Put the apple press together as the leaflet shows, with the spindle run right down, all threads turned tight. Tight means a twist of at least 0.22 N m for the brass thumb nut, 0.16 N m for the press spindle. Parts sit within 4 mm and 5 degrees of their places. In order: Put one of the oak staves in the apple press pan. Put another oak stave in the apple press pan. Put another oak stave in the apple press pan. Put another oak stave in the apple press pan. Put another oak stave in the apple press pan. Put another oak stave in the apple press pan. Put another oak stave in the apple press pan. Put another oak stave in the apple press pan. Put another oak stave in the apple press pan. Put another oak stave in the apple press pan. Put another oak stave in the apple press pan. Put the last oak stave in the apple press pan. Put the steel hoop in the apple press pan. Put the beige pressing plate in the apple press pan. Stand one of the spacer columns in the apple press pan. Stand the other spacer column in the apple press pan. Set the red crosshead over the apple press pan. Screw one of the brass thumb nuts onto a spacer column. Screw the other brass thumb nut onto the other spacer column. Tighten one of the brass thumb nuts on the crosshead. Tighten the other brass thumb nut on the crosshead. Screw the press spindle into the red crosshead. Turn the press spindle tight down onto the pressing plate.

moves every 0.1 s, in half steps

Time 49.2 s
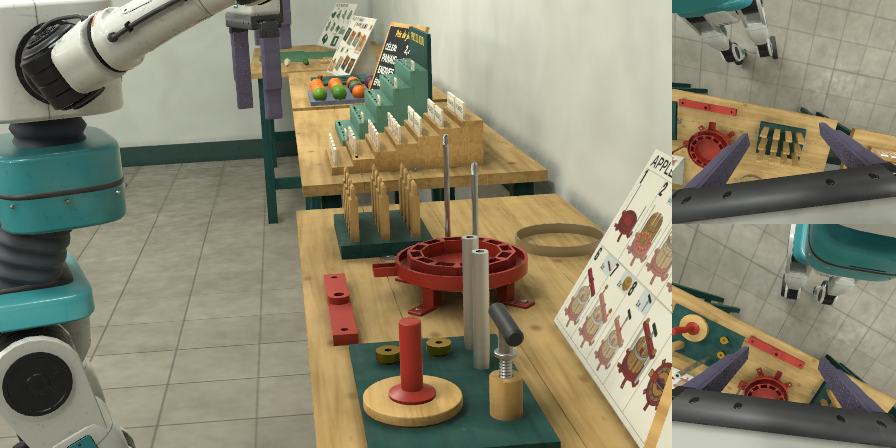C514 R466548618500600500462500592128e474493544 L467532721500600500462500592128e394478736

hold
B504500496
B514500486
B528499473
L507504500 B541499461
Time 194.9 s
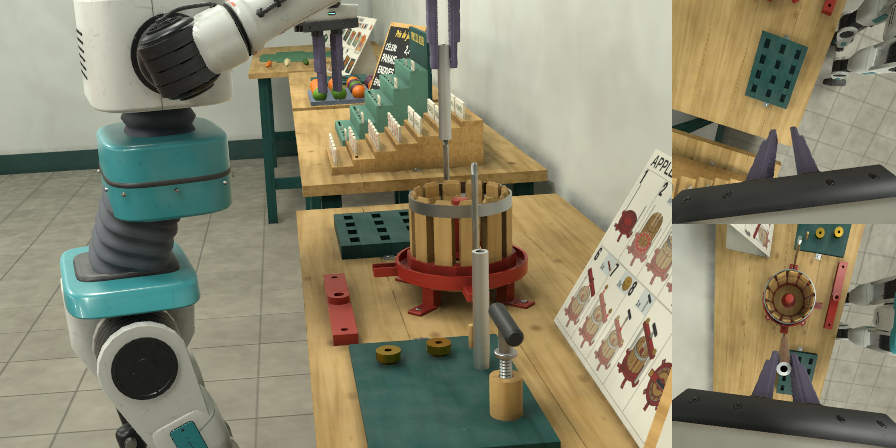C514 R543542672500600504400500494021e511494605 L493560760500600500414500449025e421513768

R500534500e509510484
R500546500e512518485
R500556500
R500572500
R500586500
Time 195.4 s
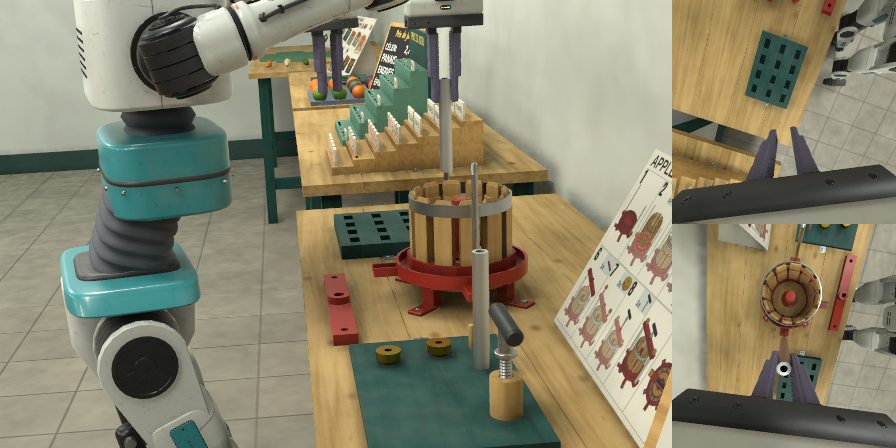C514 R543558672500600503400500494021e515500601 L493560760500600500414500449025e421512768

R500592500
R502590499e512540489
R500590500e509538492
R498586501e507540493 L500500500
R500568500e505532497
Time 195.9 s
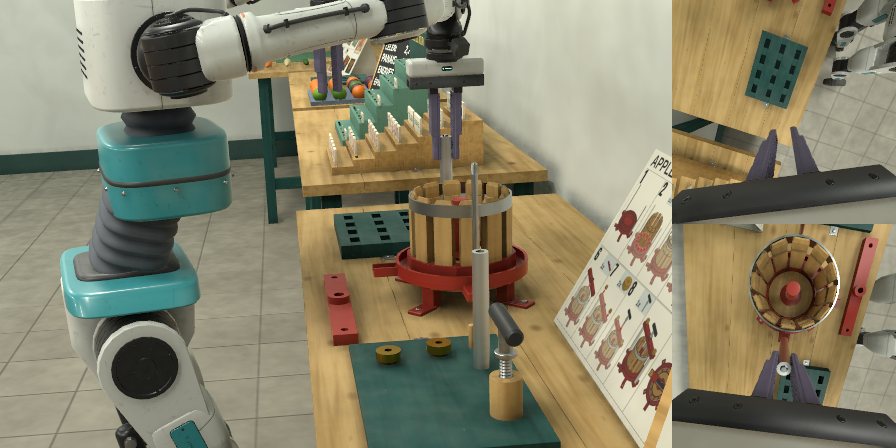C514 R543583672499600504400500494021e518512599 L493560760500600500414500449025e421512768

R502548499
R500534500
R500522500
R500510500
hold
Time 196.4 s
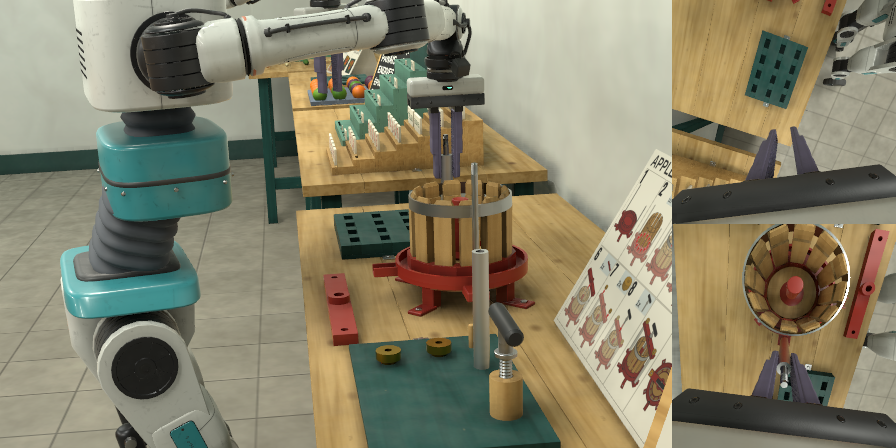C514 R543589672500600504400500494021e519516599 L493560760500600500414500449025e421512768

hold
R500504500500500500519
hold
hold
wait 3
R500498500
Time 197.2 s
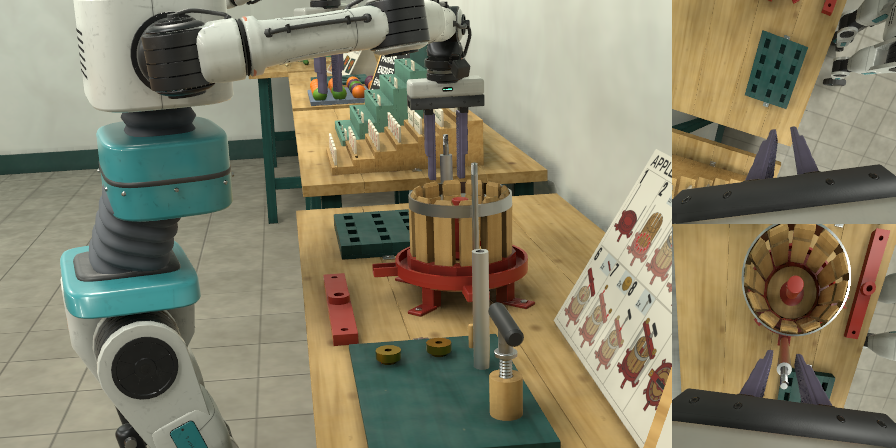C514 R543590672500600503400500494040e519516599 L493560760500600500414500449025e421513768

R500488500
R500472500
R499450498
R498436494
R493446468e504464466
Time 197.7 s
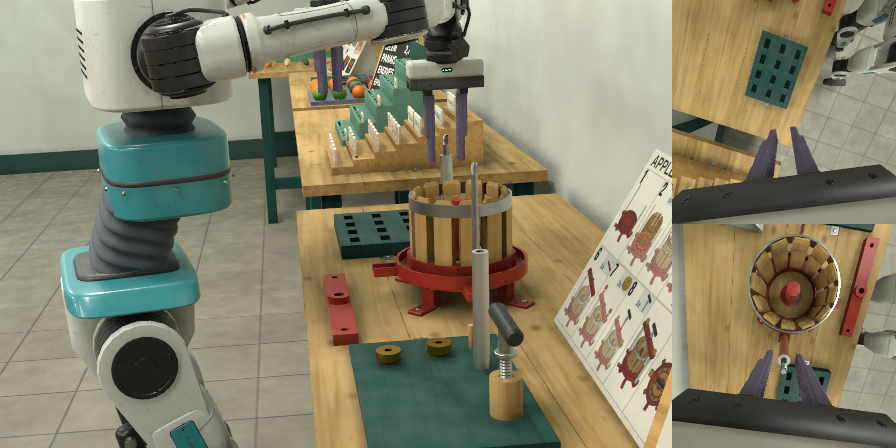C514 R543580671500600504400500494040e519511598 L493560760500600500414500449025e421512768

R487464441
R486478425
R482488418
R481492410
R481492402e496492404
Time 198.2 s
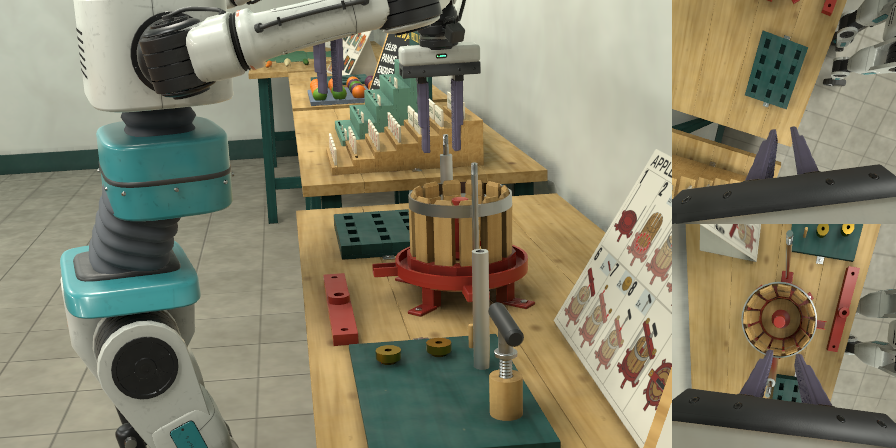C514 R539573651500600504400501494040e521507575 L493560760500600500414500449025e421512768

R480492398497500502500e488490402
R481494395e482496404
R484498396e476504403
R488502395e470508405
R494504396e465510411
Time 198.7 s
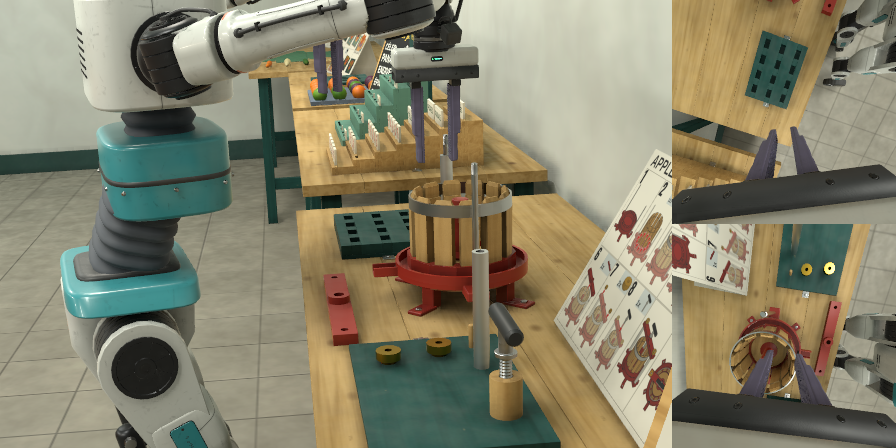C514 R534572622500600503400500494040e515506548 L493560760500600500414500449025e421512768

R498508396
R501512396497500502500
R505514396
R509518398497500499500
R512520399
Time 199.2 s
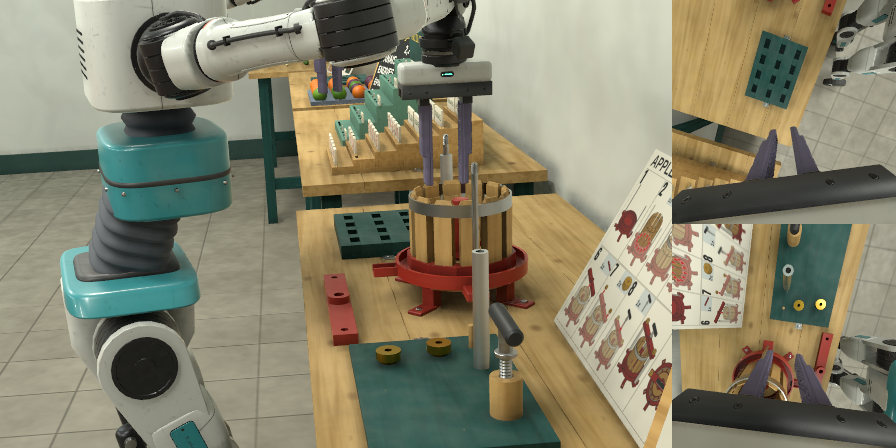C514 R535575594500600503400500494040e502512525 L493560760500600500414500449025e421513768

R515522399e449518448
R517524400e447514453
R520526403497500499500
R516530405
R516536415
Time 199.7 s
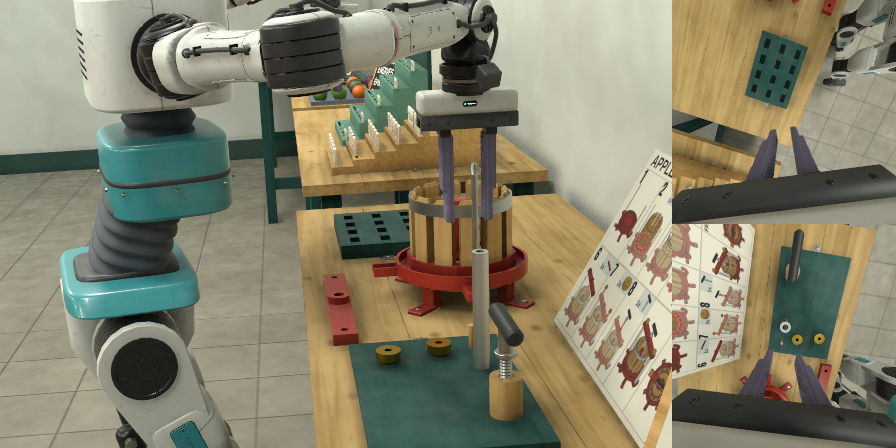C514 R539583566500600502400500494040e487518512 L493560760500600500414500449025e421513768

R512540432
R507536457497500499500
R504526481
R501514494
hold
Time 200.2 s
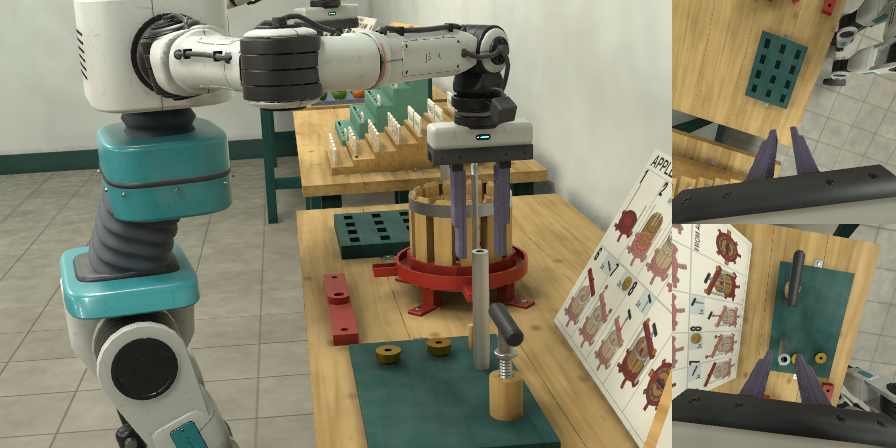C514 R541590556500600501400500494040e482521509 L493560760500600500414500449025e421513768

hold
R500500500
R500502500
R500508500
R500518500
R500528500
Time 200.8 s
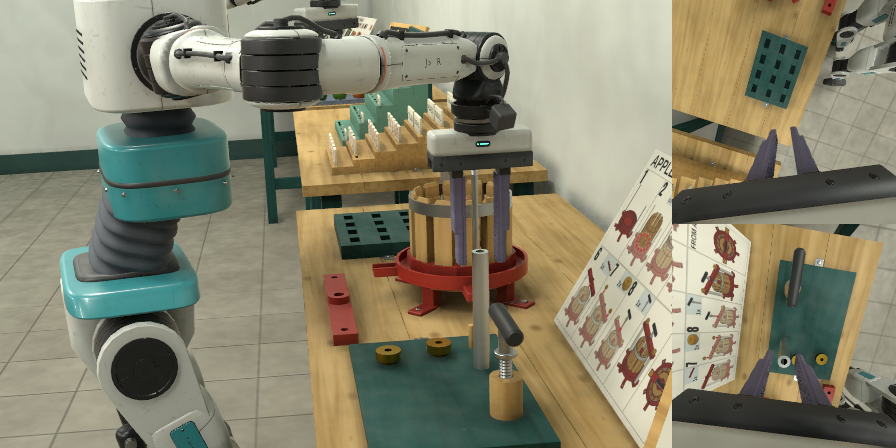C514 R541594556500600500400500494040e482521509 L493560760500600500414500449025e421513768

R501534502
R500528500
R500520500
hold
hold
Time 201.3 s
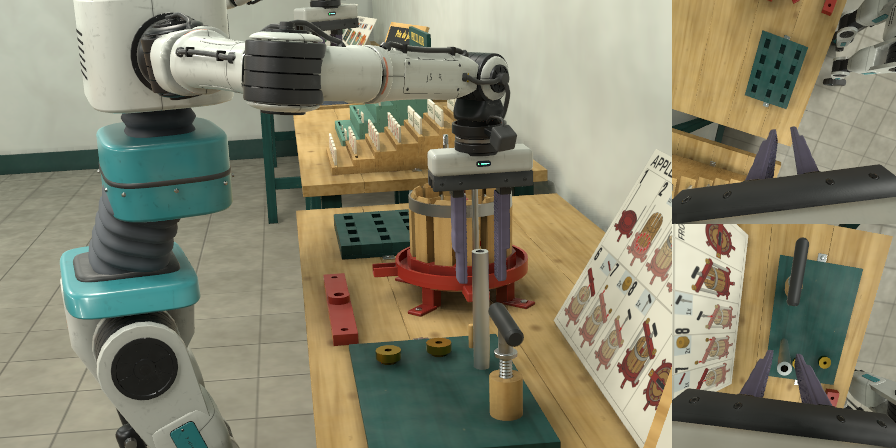C514 R541599556500600500400500494040e483522509 L493560760500600500414500449025e421513768

R500500500
hold
R500500500498500501460
hold
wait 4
R500498500
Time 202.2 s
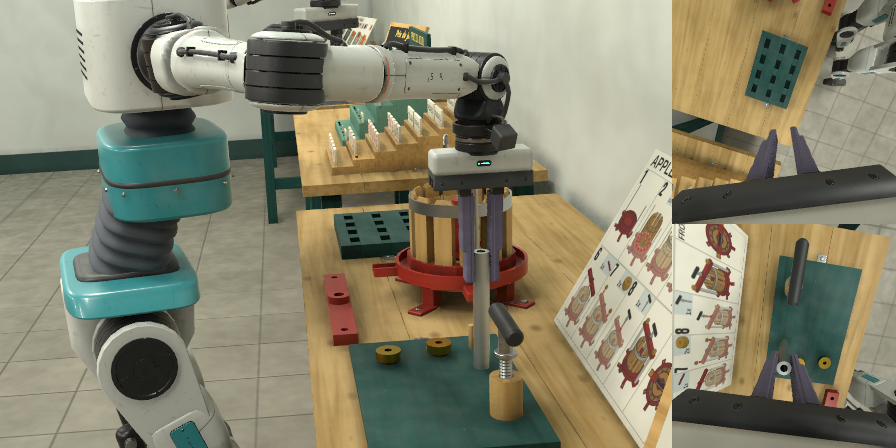C514 R541599556499600500400499494021e483522510 L493560760500600500414500449025e421513768

R500488500
R500472500
R499446503
R500424507
R502414525e513480508
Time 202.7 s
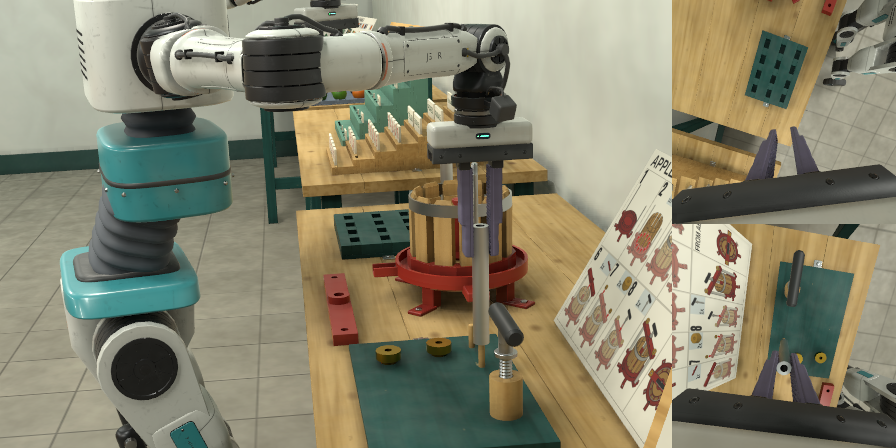C514 R541588556500600500400500494021e483520509 L493560760500600500414500449025e421513768

R504410543e529474519
R508412555500500500500e537468526
R507416560
R507416560
R508418562
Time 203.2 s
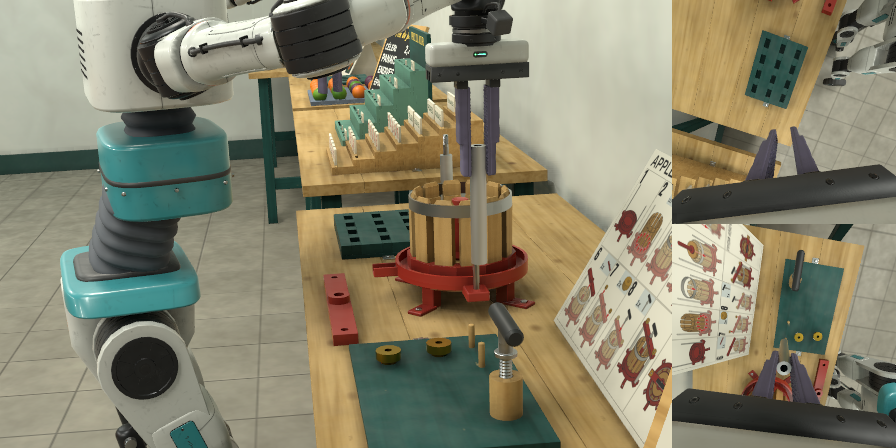C514 R543564571500600500400500494021e493512517 L493560760500600500414500449025e421513768

R508420567
R507424572
R508428577
R508434577e535452563
R508444574e526450562
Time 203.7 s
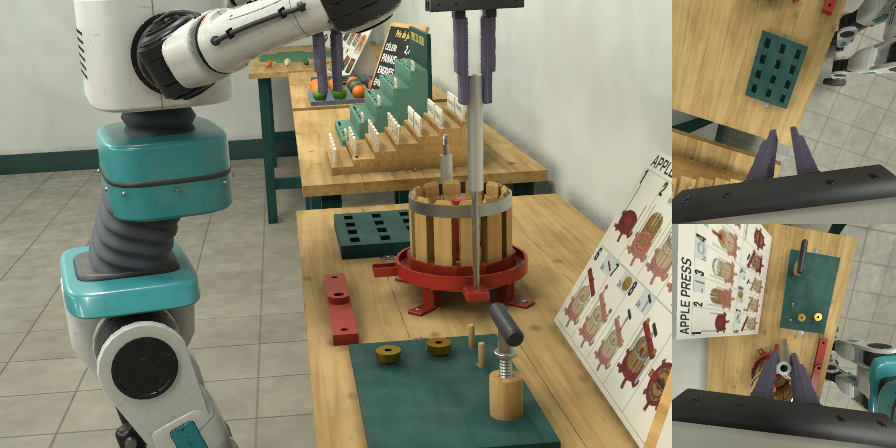C514 R545543591499600500400499494021e505500533 L493560760500600500414500449025e421512768

R508454569e518450560
R507466565e515460555
R508476559e514474551
R505496540
R502514518
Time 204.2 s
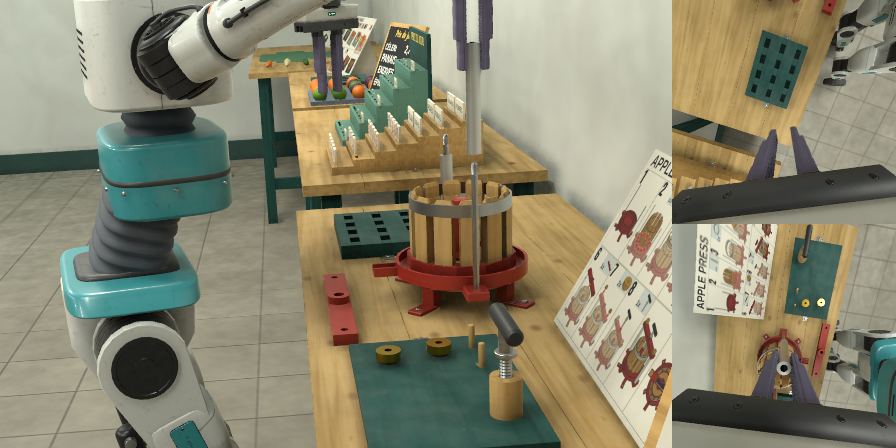C514 R547535607499600500400499494021e509491547 L493560760500600500414500449025e421513768

hold
R500504500
hold
hold
R499504498
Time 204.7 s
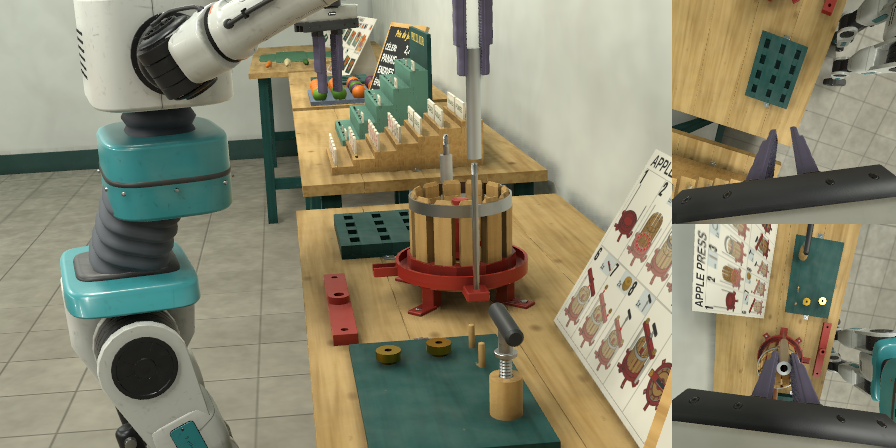C514 R547537608500600500400500494021e510492547 L493560760500600500414500449025e421513768

R499510498
R500512500
R500512500
R500512500
R500516500
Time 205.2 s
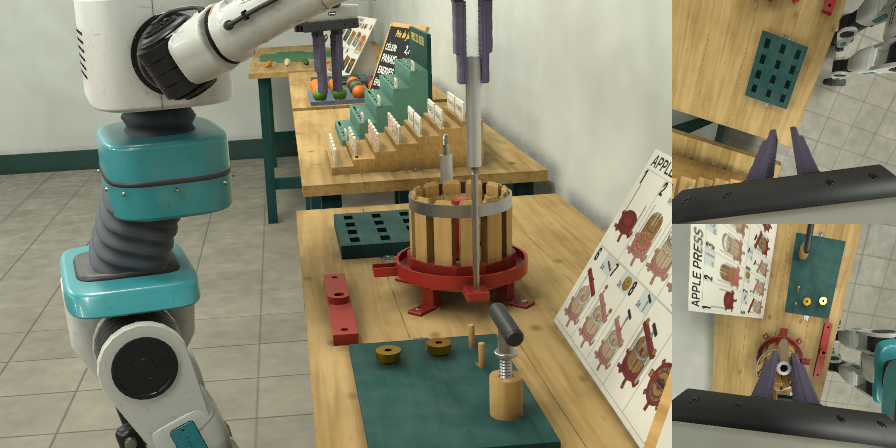C514 R547540608500600500400500494021e510493546 L493560760500600500414500449025e421513768

R500526500
R500538500
R500550500
R500562500
R500574500e504526488
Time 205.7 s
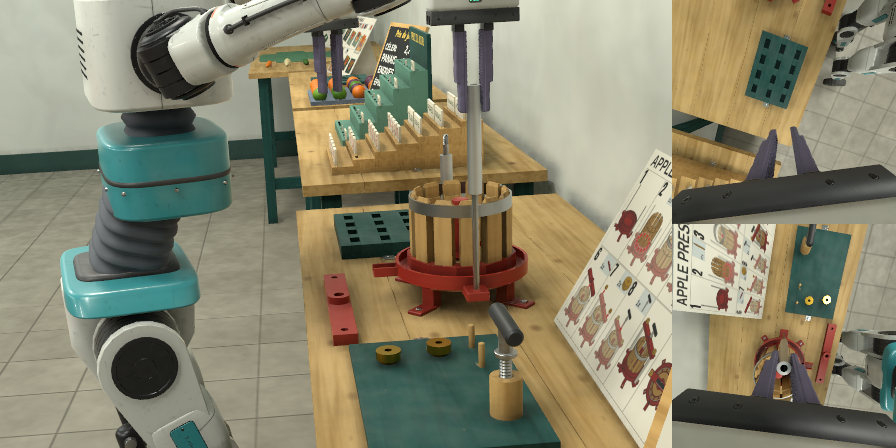C514 R547553608500600500400500494021e511499544 L493560760500600500414500449025e421513768

R500584500e503524491
R500588500
R499588498
R500586500
R500580500
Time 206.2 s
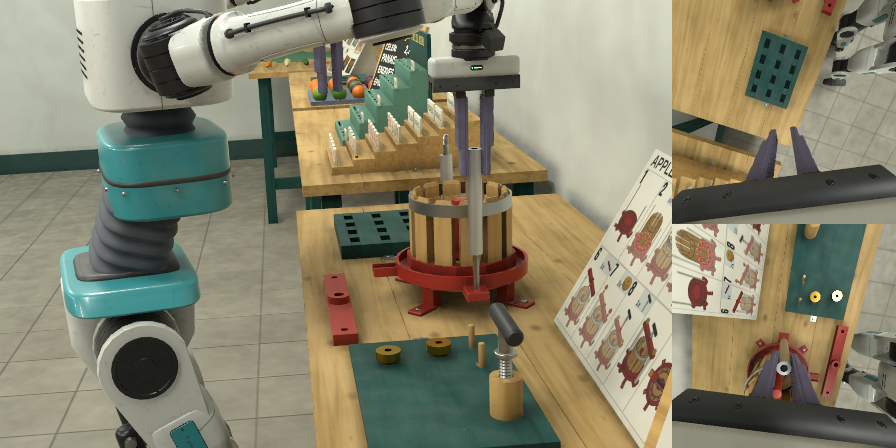C514 R547577608500600500400500494021e512508541 L493560760500600500414500449025e421513768

R498562501
R498544501e503512501
R500530500
R500520500
R500510500
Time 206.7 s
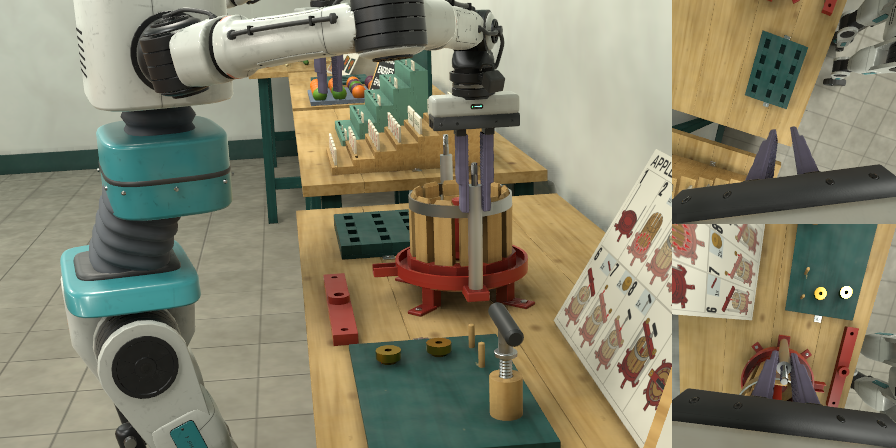C514 R547589608500600500400500494021e513512542 L493560760500600500414500449025e421512768

hold
hold
R500502500500500500540
R500502500500500500540
R500502500500500500540
R499502498500500500539
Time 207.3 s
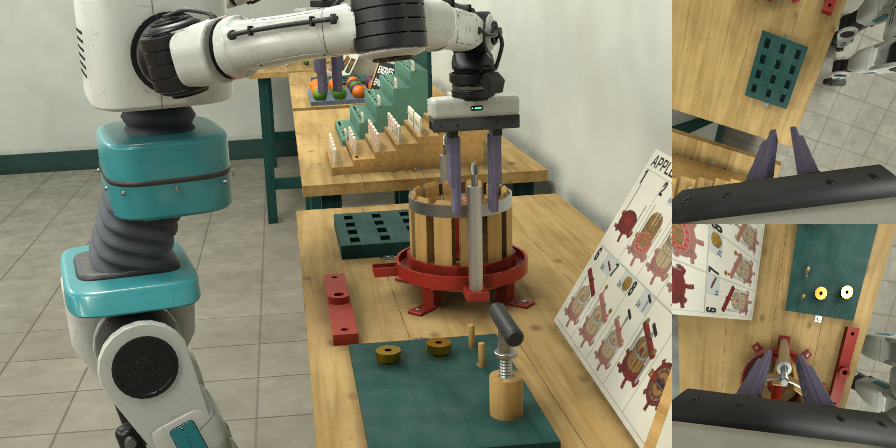C514 R547589608500600500400500494056e513512542 L493560760500600500414500449025e421512768

hold
R500500500
R500498500
R500488500
R500472500
R501450502
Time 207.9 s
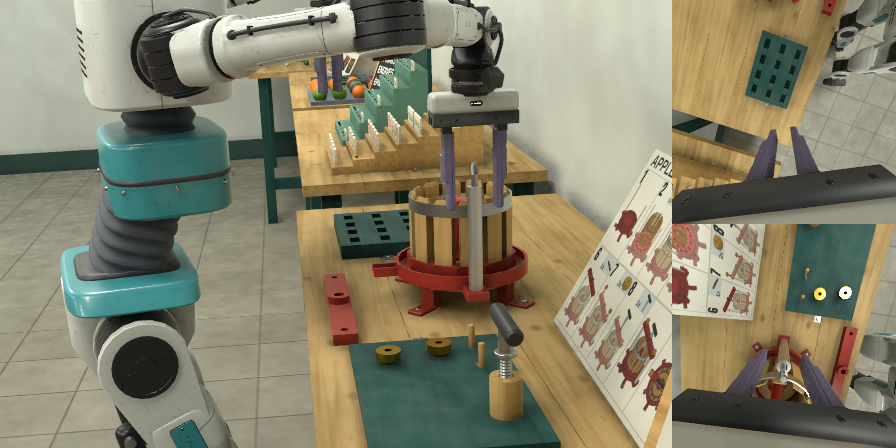C514 R547587608500600500400500494062e513511541 L493560760500600500414500449025e421512768

R496434505
R481442522
R464460540e504474521
R451478552e508476531
R437492554e509484528
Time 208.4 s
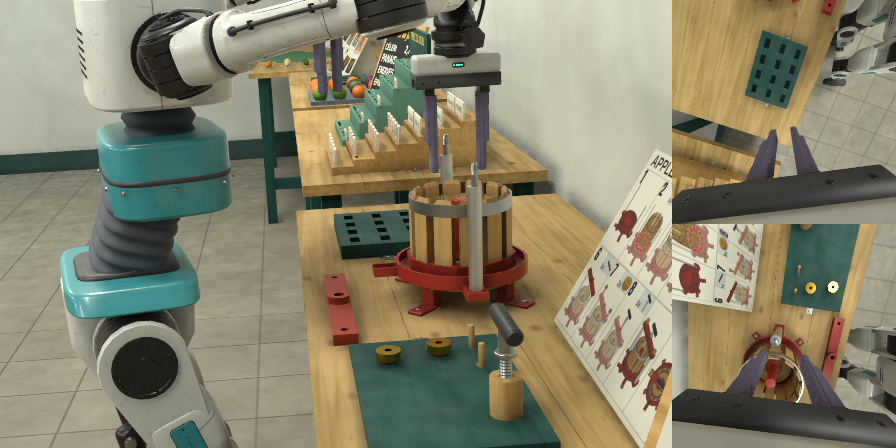C514 R540574616500600500400500494062e514505545 L493560760500600500414500449025e421513768

R422510545
R410528531
R407540519
R408546510
R411554504e506510508
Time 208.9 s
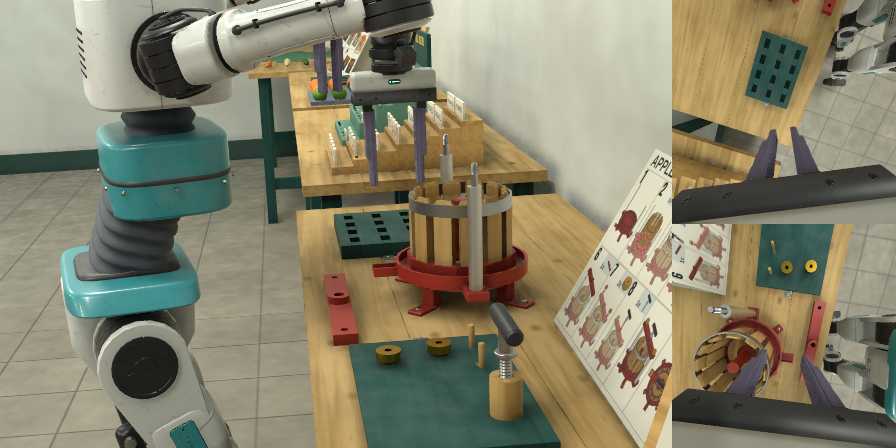C514 R516581624501600499400501494062e515506549 L493560760500600500414500449025e421512768

R416562500
R426570501
R436580502
R450588500
R464594500
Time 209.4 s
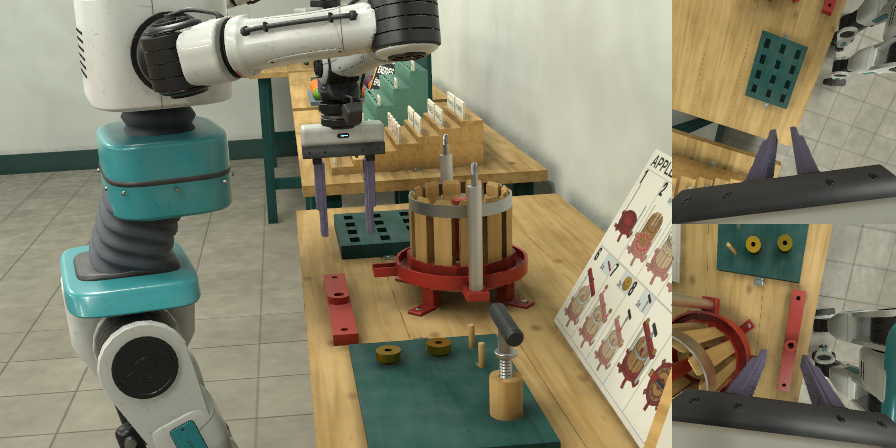C514 R497602624500600499400500494062e519515555 L493560760500600500414500449025e421512768

R476590499e508552523
R486580500e505542518 Le500502500
R494558502
R498536501
R500516500
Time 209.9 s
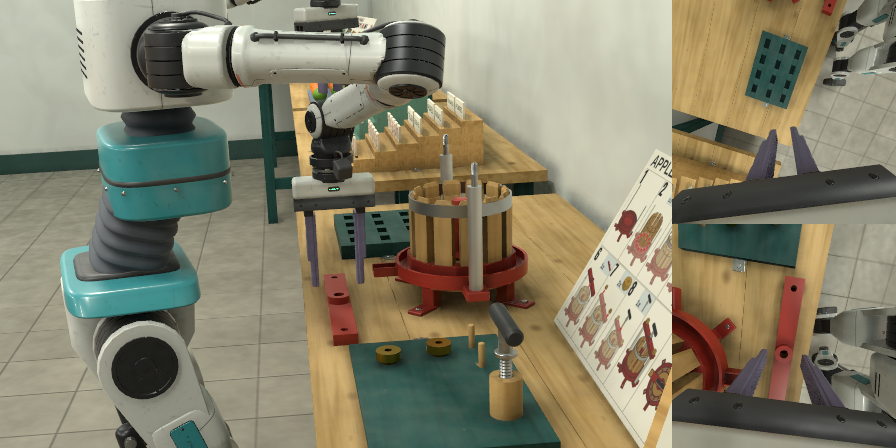C514 R493621624500600499400500494062e521526560 L493560760500600500414500449025e421513768

R502504499
hold
hold
R500510500
R500522500
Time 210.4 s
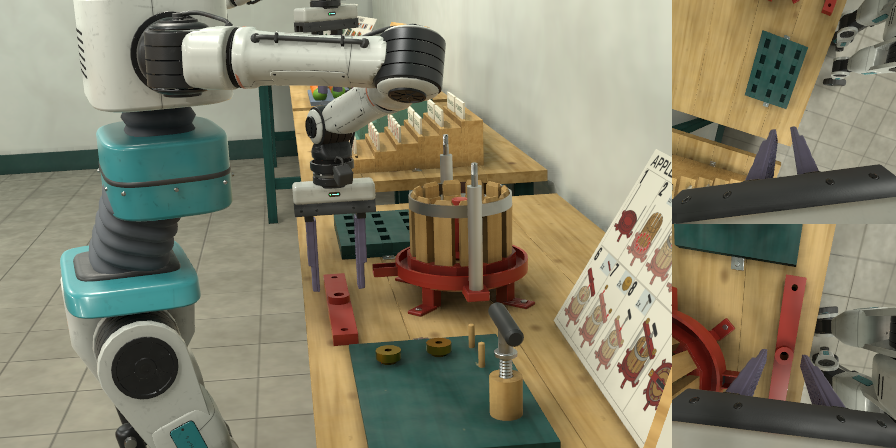C514 R493624624500600500400500494062e520527560 L493560760500600500414500449025e421513768

R499536498
R500542500
R500536500
R500522500
R500510500
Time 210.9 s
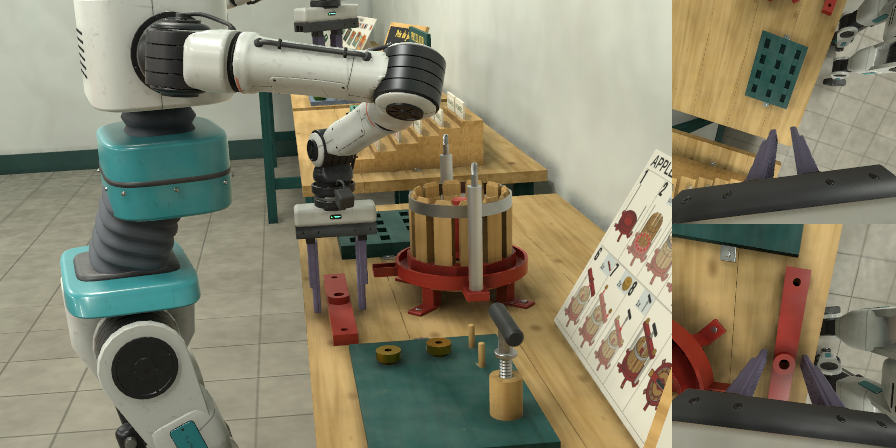C514 R493632624500600500400500494062e520533562 L493560760500600500414500449025e421513768

R500504500
hold
hold
R500498500500500500460
R500498500500500500460
R500500500500500500460
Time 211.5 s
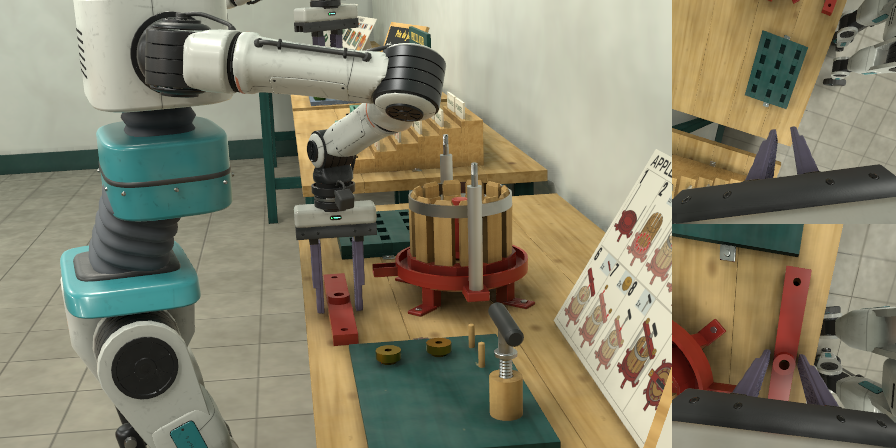C514 R493632624500600500400500494051e520533562 L493560760500600500414500449025e421513768

R500500500500500500460
R500500500500500500490
R500500500502500499490
R500498500502500499490
R500488500
R503470501
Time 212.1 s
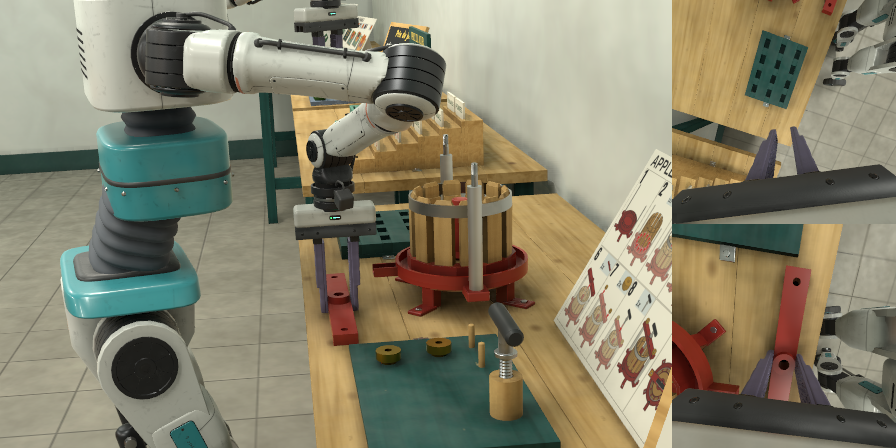C514 R493632624500600500400500494038e520533561 L493560760500600500414500449025e421513768

R511440505e503456491
R520414508e502440492
R530400509e498436487 Le500502500
R535396510e493438483
R539398512e492442484
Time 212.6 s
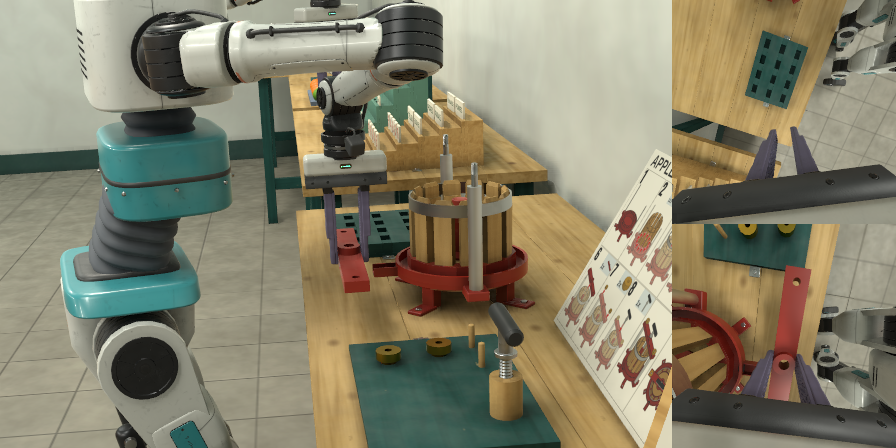C514 R499609626500600500400500494038e520518557 L493560760500600500414500449025e421513768

R543398515500502500500e491444489
R550402517e491452494
R558408519e492460498
R568416520e493464504
R575422522e497470514
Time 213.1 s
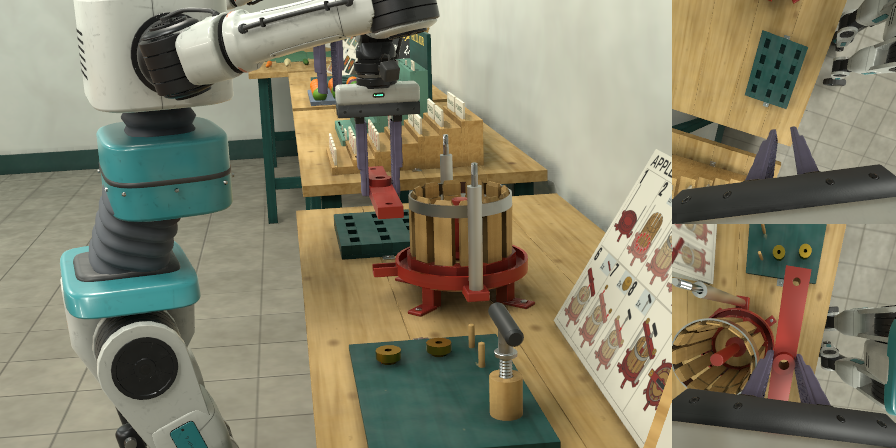C514 R514583630499600500400499495038e517505556 L493560760500600500414500449025e421513768

R581430525e500476522
R585436527e502480532
R580444526e503484534
R573454523e502486532
R569466521e504492538
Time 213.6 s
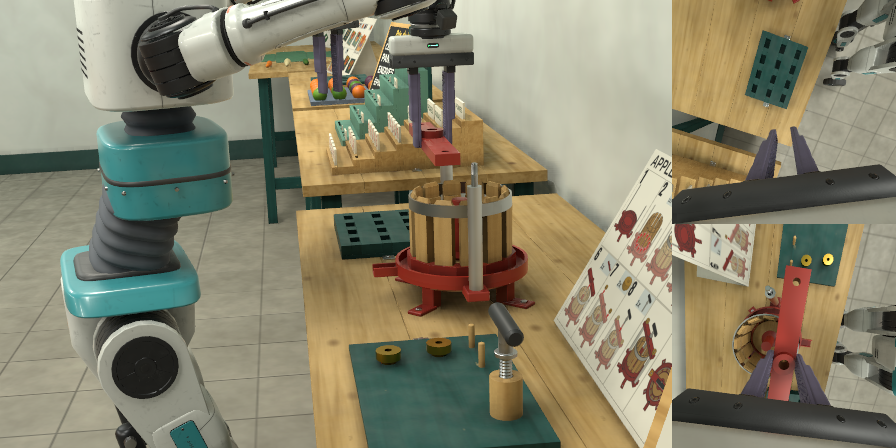C514 R536567637499600500400499495038e518501564 L493560760500600500414500449025e421513768

R563476518e503496534
R539498512e503504519
R515516504e504508509
R503514501e502506499
hold
